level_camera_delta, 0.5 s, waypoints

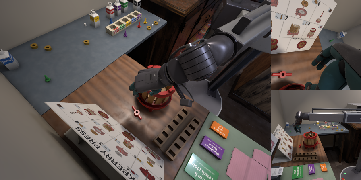R 78 421 250, 11 97 23, -99 11 1, 39, tips 15 21 122, 23 75 123, 6 75 123, -9 31 79, -18 32 70. Base. Camera 641, 9 85 53, 99 -10 0

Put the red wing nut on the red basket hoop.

R491659499508471493501t500500500r500500499l500500501 B500500500
